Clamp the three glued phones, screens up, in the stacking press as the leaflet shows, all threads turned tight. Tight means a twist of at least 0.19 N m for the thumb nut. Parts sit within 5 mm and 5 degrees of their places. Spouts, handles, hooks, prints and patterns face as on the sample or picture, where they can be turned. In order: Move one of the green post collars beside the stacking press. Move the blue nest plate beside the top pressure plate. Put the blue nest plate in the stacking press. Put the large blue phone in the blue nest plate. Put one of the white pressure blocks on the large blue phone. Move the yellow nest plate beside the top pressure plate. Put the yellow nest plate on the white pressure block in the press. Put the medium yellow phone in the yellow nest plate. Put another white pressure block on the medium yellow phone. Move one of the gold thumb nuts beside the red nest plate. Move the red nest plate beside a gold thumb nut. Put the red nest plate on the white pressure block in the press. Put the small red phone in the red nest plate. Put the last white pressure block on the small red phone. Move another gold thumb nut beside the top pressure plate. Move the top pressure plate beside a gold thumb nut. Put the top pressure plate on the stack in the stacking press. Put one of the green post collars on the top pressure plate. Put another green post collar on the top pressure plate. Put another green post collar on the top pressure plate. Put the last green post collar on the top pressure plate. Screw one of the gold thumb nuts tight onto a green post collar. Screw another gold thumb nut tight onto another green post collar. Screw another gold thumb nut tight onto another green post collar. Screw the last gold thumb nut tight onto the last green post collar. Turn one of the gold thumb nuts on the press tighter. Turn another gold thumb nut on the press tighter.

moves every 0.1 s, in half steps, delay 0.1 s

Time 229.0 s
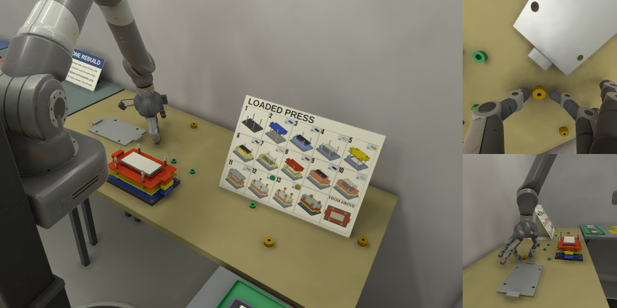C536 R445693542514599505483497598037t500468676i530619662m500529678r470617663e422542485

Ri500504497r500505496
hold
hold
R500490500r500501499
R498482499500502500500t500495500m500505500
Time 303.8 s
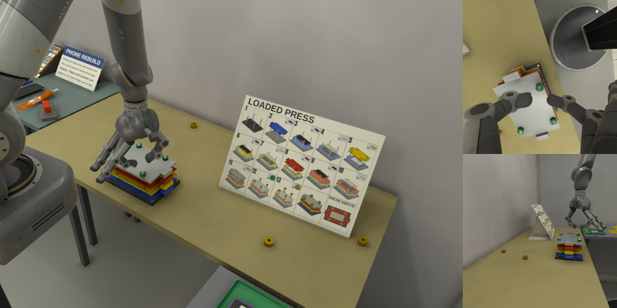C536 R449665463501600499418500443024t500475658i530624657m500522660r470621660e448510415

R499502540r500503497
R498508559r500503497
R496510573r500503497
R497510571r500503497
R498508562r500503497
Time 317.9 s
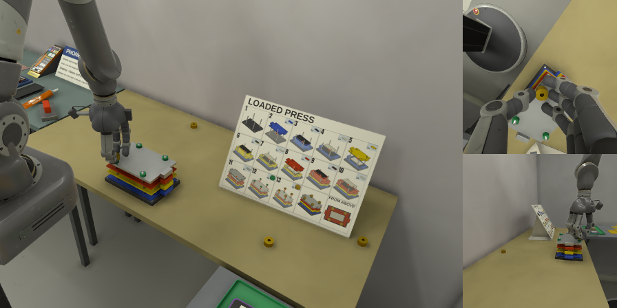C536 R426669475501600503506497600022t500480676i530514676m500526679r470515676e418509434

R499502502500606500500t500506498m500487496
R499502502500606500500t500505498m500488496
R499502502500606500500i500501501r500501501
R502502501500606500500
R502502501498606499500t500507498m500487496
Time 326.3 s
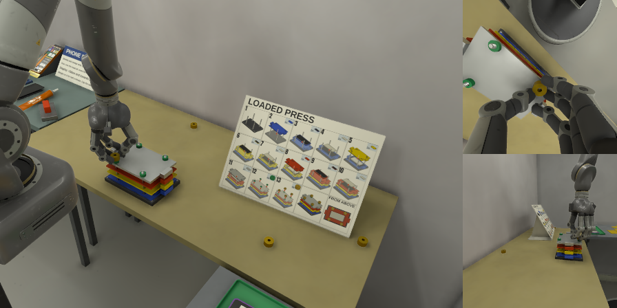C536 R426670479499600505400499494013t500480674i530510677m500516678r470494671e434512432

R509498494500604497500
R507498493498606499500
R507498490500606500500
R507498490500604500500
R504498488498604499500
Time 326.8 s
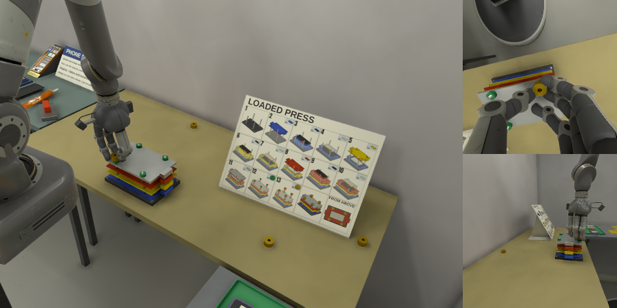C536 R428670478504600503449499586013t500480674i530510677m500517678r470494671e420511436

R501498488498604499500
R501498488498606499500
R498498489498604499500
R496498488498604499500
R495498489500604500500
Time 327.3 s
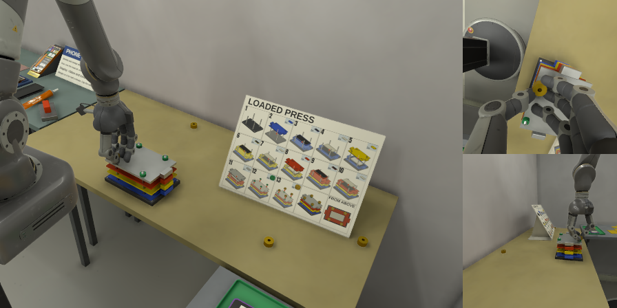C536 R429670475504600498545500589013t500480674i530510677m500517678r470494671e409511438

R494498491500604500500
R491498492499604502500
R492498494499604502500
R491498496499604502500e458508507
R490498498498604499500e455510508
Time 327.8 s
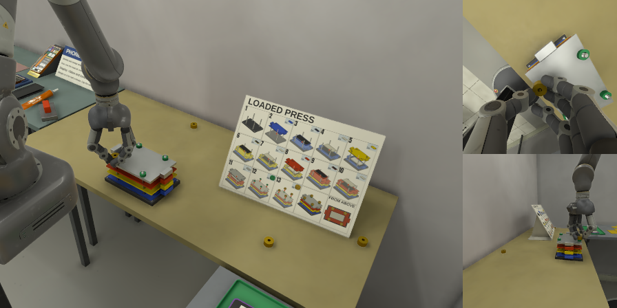C536 R426670473500600495600500510013t500480674i530510677m500516678r470494671e400513440

R490498500498604499500e462508505
R492498501500604500500e467508506
R492498504502602501500
R494498505502604501500
R495498507502602501500t500523490m500481492
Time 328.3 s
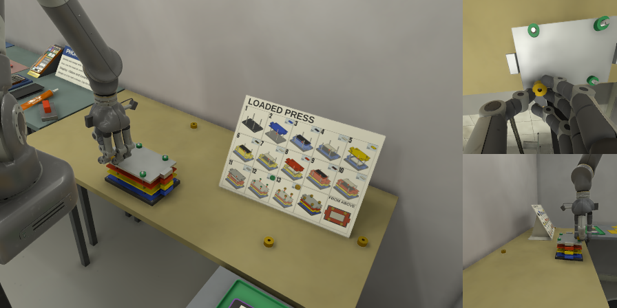C536 R424670474497600496570500428013t500480674i530510677m500516678r470494671e392515442

R497498508500596500500
R498498506500586500500
R499498504502568501500
R500498503502548501500
R502498501500526500500
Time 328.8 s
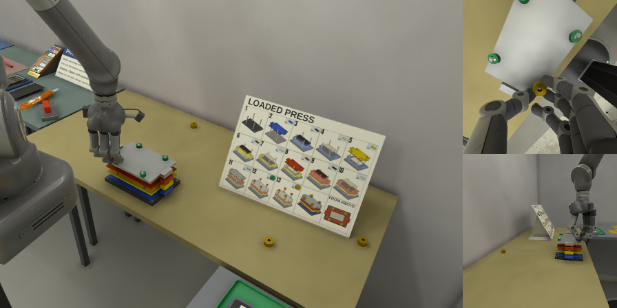C536 R423670477495600500488500401013t500480674i530510677m500516678r470494671e381519443

hold
hold
Rt500517492i500489495m500486494
Rt500506498i500496499m500495499
Rt500499500i500501500m500501500r500501500
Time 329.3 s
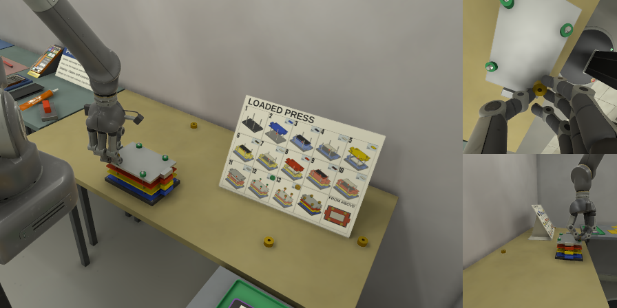C536 R423670477495600500481499402013t500480674i530511677m500517678r470494671e381520444

Rt500498500i500502500m500502500r500502500
Rt500498500i500503500m500503500r500504501
Rt500497500i500504500m500504500r500505501
Rt500487500i500515500m500512500r500519503
Rt500485500i500518500m500510499r500527504
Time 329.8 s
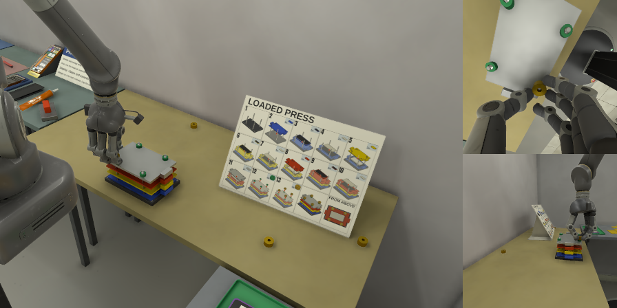C536 R423670477495600501481500402026t500473675i530517677m500523678r470502673e381519443

Rt500490501i500513501m500507500r500526505
Rt500499501i500505501m500502500r500517504
Rt500504500r500509502
hold
Rt500503500
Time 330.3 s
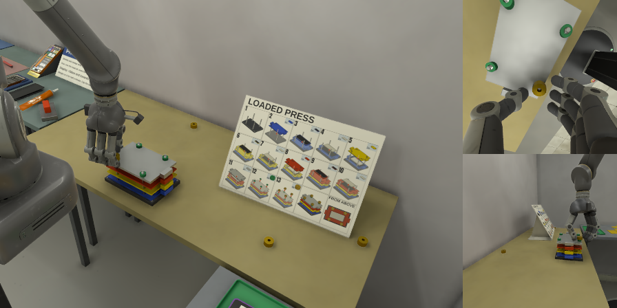C536 R423670477495600501481500402039t500467676i530529678m500529678r470529678e381519443

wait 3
Rt500503500i500497500m500497500r500498500
Rt500505499i500496499m500497499r500497499
Rt500502500i500498500m500498500r500498500
Rt500507498i500496499m500496499r500496499
Rt500500501i500501500m500499500r500500501
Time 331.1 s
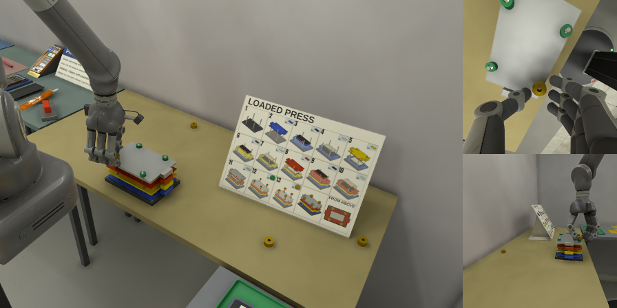C536 R423670477495600501481500402031t500472675i530526678m500526678r470526678e381519443

Ri500501500
R500500500500498500500
R500500497500482500500t500499500
R501500496500462500500
R502498494500440500500
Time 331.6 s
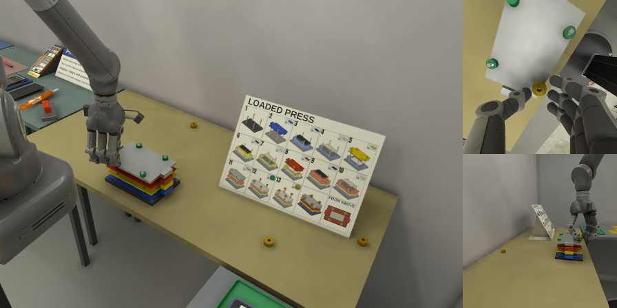C536 R423670476495600500495500400030t500472676i530527678m500526678r470527679e383518443

R501498491500420500500
R504500491500406500500
R506500492499398502500
R507500493499396502500
R508500496500396500500
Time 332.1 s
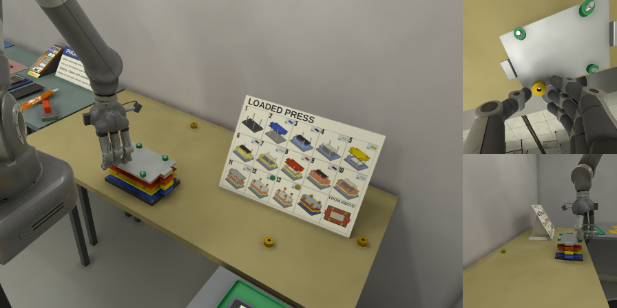C536 R424670474497600496575500434031t500472676i530527678m500526678r470527679e393515442

R508498496500396500500
R509498497500394500500
R510500500500394500500
R510500500500396500500
R509500504500396500500
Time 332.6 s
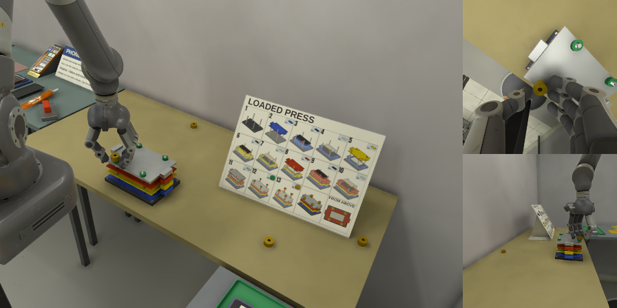C536 R427670473502600495596500528031t500472676i530527678m500526678r470527679e403512439

R508500506500396500500
R507500507500396500500
R506500509498396499500
R503498509498396499500
R502498511500396500500
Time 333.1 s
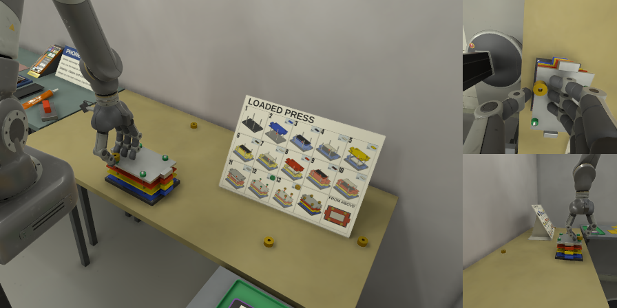C536 R428670475505600498537500593031t500472676i530527678m500526678r470527679e409511438

R501500508499396502500
R499500509499396502500
R496500509500396500500
R493500507500396500500
R491500506500396500500
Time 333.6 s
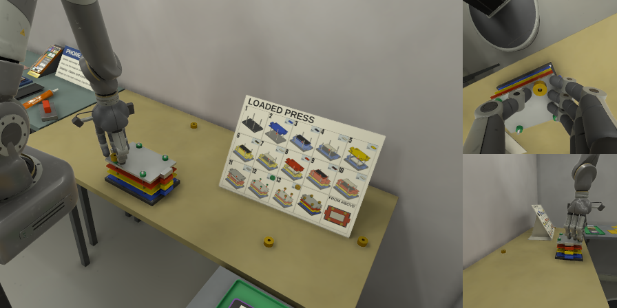C536 R428670478504600503433501575031t500472676i530527678m500526678r470527679e422511435

R492500504500396500500
R491500503499396502500
R490500500499396502500
R491500499502396501500
R490500498502396501500t500504500i500496500m500497500r500495499
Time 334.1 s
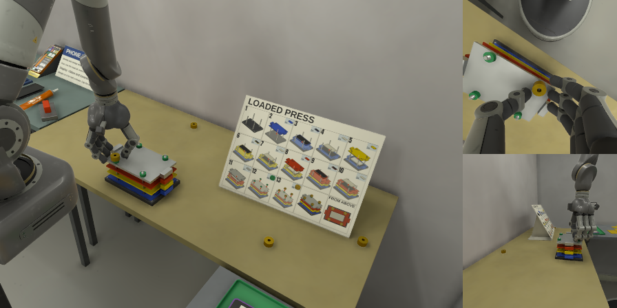C536 R425670479499600505401500484031t500472676i530527678m500526678r470527679e434512432

R491500496500402500500t500505500m500496500r500494499e540510489
R493500495500412500500t500505500i500495500e536510491
R493500495500432500500t500505500i500495500m500496500r500495500e530510492
R496500495499452502500t500499500i500495500m500496500r500496500e523508494
R498500496499474502500t500499500i500495500m500496500r500496500
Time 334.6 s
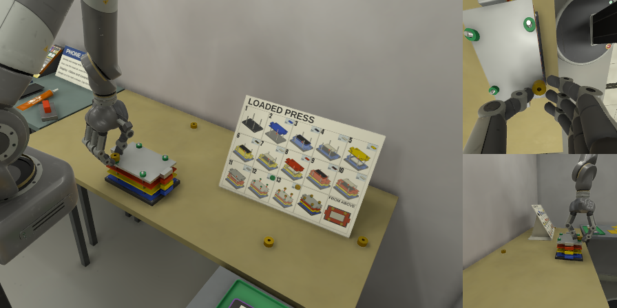C536 R423670478496600503438500421021t500476676i530520678m500520678r470520678e443515430

Ri500495500m500496500r500495500
R500500500i500495500m500496500
Ri500495500m500496500r500496500
Ri500495500m500496500r500495500
Ri500495500m500501500
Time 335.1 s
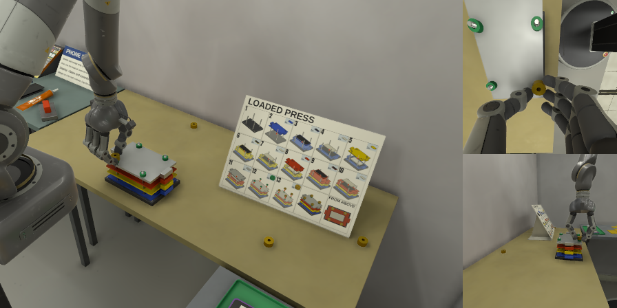C536 R423670478496600503441500419018t500475676i530513678m500516678r470514678e444515429

Ri500495500r500495500
Ri500500499r500495500
R502500501500510500500t500501499i500499499m500499500r500501500
R502500504500528500500t500512496i500493497m500494498r500496498
R502500504500550500500t500522491i500487495m500488496r500491495
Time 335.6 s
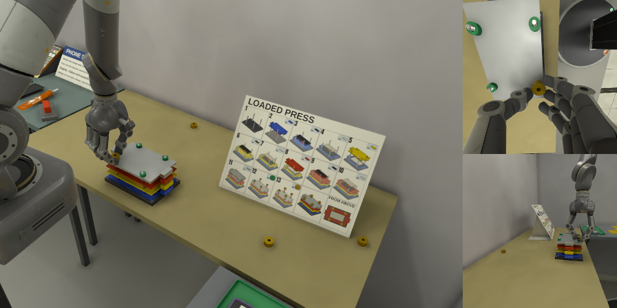C536 R423670478496600503433499426017t500476675i530511678m500517678r470509678e443515430

R504500505501570498500t500526489i500485494m500486495r500488495
R507500505500588500500t500526488i500484494m500484494r500490496
R508498503500600500500i500484493
R510498500500604500500r500498499
R508500499501604498500m500483493
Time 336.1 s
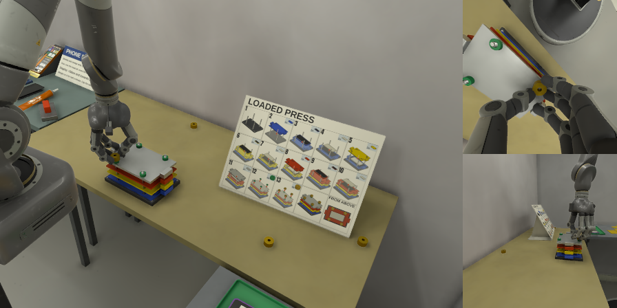C536 R426670479499600505400499499013t500480675i530510678m500516678r470497672e432512432

R509500497500606497500
R509498494498606499500
R507498493500606500500
R507500490501606498500
R505498489500606497500
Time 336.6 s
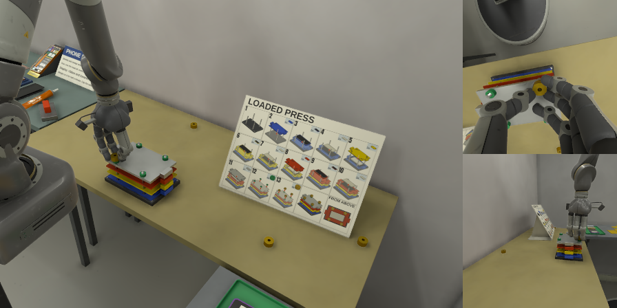C536 R428670478504600503446499584013t500480675i530510678m500516678r470497672e420511435

R504498488498606499500
R501500488500606500500
R499498487500606500500
R496498488498604499500
R495500489498604499500
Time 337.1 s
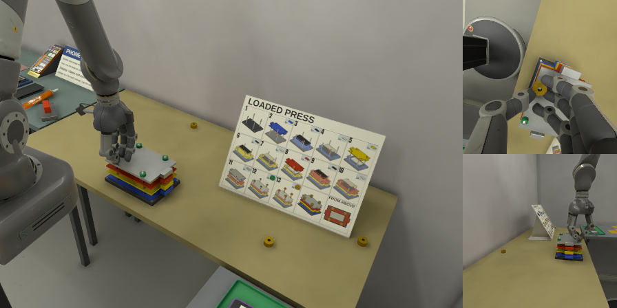C536 R429670475504600498543500590013t500480675i530510678m500516678r470497672e410511438

R492498490498606499500
R491498492499606502500
R490500493499604502500t500523489
R491498496500604500500
R490498498500604500500
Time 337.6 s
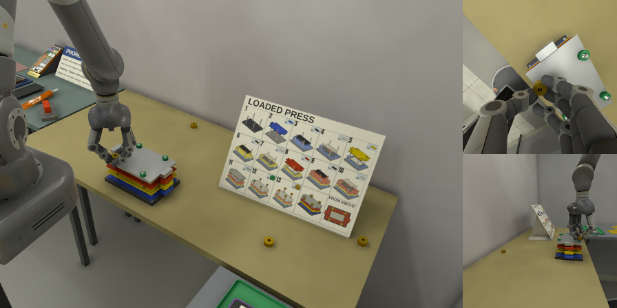C536 R426670473501600495599500511013t500480675i530510678m500517678r470497672e401512440

R491498499499604502500
R490498500499604502500
R491498503500606500500
R492498504500606500500
R494498505500604500500
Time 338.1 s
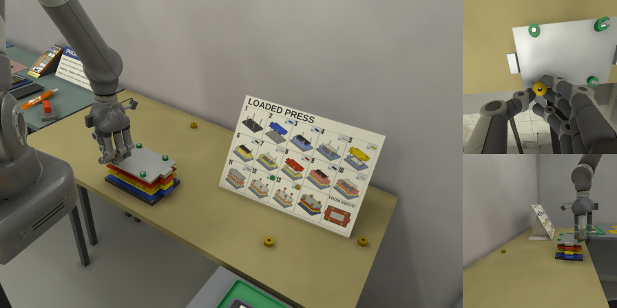C536 R424670474496600497563500422013t500480675i530510678m500516678r470497672e391515442

R495498507500600500500
R498498506502594501500
R498498506502578501500
R500498503500558500500
R502498501500538500500
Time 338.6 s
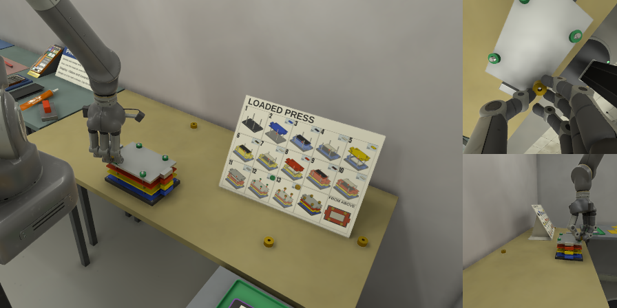C536 R423670477495600500488500401013t500480675i530510678m500516678r470497672e381519443

Rm500482492
hold
hold
Rt500512496i500491497m500491497
Rt500501500i500499500m500500501
Rt500499500i500501500m500502500r500502500
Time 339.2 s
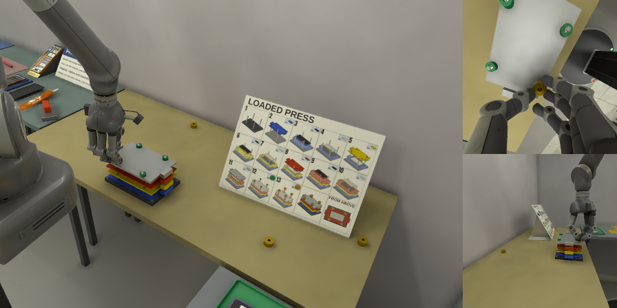C536 R423670477495600500480500402013t500480675i530510678m500516678r470497672e381519443

Rt500498499i500503499m500503499r500503500
Rt500497499i500504499m500504499r500505500
R500500500t500493500i500513500m500508500r500515503
Rt500486500i500519500m500510501r500525505
Rt500489500i500514500r500523504
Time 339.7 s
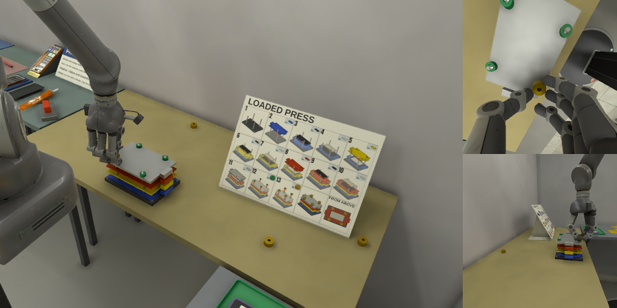C536 R423670476495600501481500402027t500473675i530519678m500523678r470507674e381519443

Rt500495500i500507500r500517503
Rt500502501m500502500
Rr500505501
Rt500503500
hold
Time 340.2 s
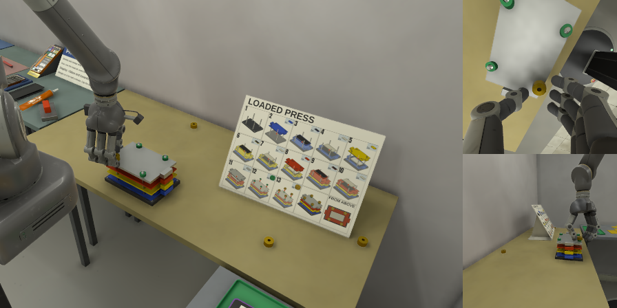C536 R423670477495600501481500402039t500467676i530530678m500529678r470528678e381519443

hold
R500492500
R500484500
R498468499
R500456497
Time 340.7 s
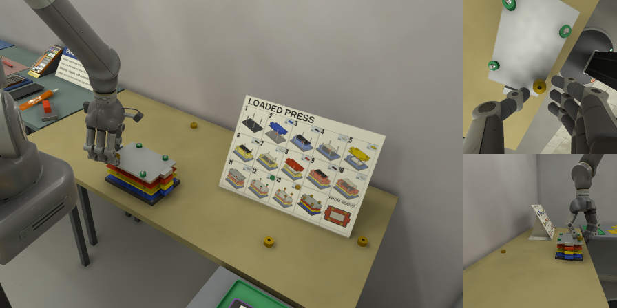C536 R423666477495600501481500402038t500468676i530530678m500529678r470529678e380517440

R501452498
R500454500
R500466500
R500480500
R502490501
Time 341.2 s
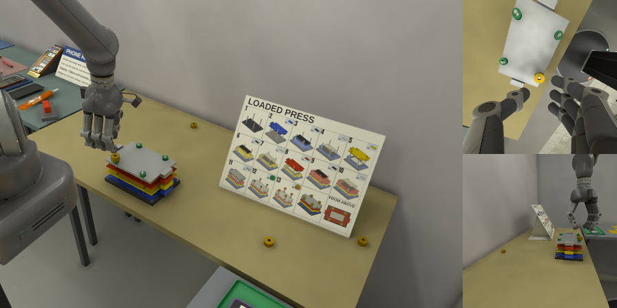C536 R423656476495600501481500402038t500468676i530530678m500529678r470529678e379511432

hold
hold
hold
B502500496
B510500484
B520499467
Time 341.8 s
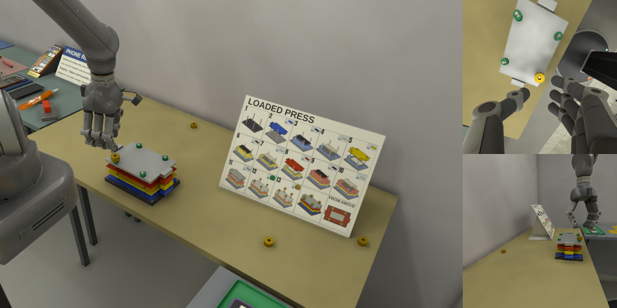C536 R424655477495600501480500402038t500468676i530530678m500529678r470529678e381511434

R505502503 B529499451
B534498441
B537498435
R501500498500502500500 B538498435
B535498441
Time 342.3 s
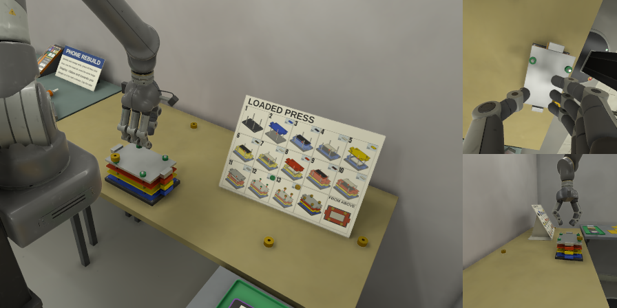C536 R455655484496600502460500408038t500468676i530530678m500529678r470529678e406511452

B529498450
B521499465
B511500483
R496498499
hold
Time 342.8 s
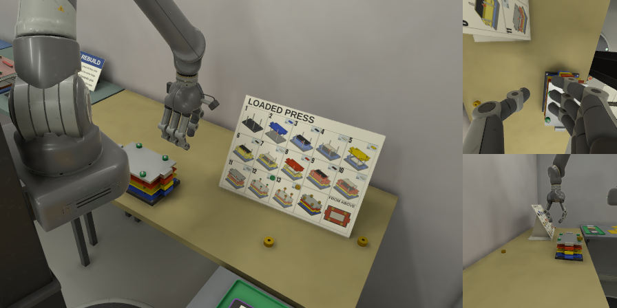C536 R477656486496600502448500415038t500468676i530530678m500529678r470529678e420511459

hold
R502502501
hold
hold
hold
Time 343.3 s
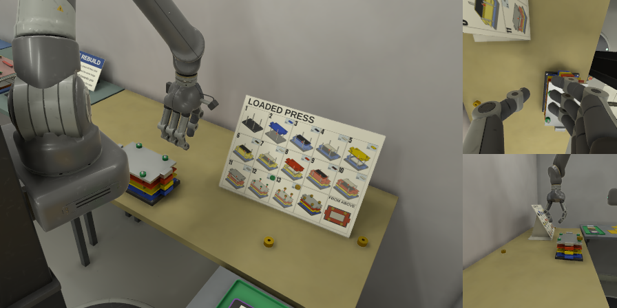C536 R476655485496600502448500415038t500468676i530530678m500529678r470529678e420511459

hold
R503490500
R508480496500496500500
R521476488500490500500
R538478480500482500500
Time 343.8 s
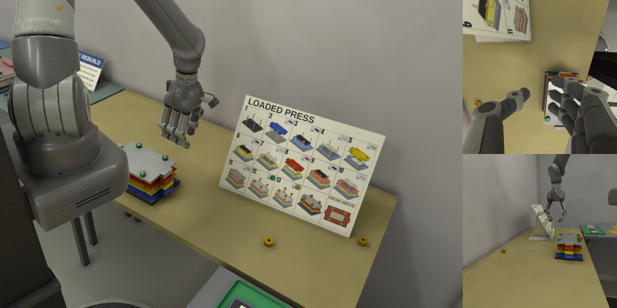C536 R478653485496600502450500414038t500468676i530530678m500529678r470529678e421509456

R558488472501474498500
R573498465501468498500
R578506462501466498500
R582512459501464498500
R582514459501464498500
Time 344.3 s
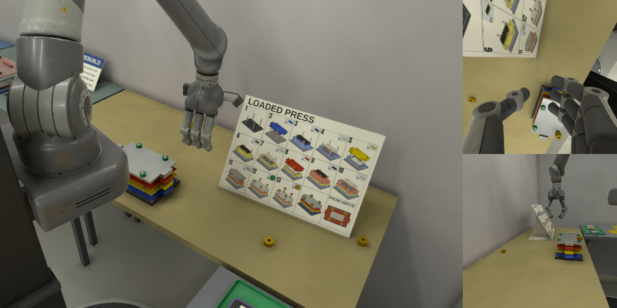C536 R495651476496600502475501403038t500468676i530530678m500529678r470529678e436509456

R582514459501464498500
R582514459500464497500
R582514459501464496500
R579514460502464497500
R580514458501464498500
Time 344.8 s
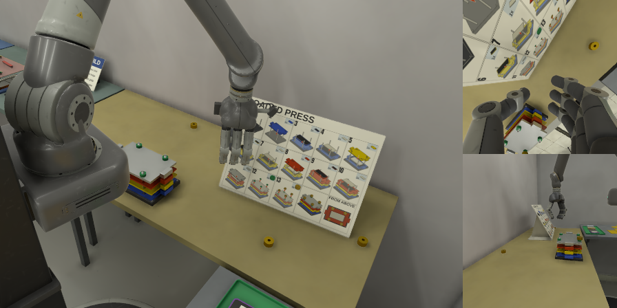C536 R516655466497600502506502400038t500468676i530530678m500529678r470529678e452513456

R582514459501464498500
R581514461501464498500
R579514460500464497500
R579514460501464496500
R581514461502464497500
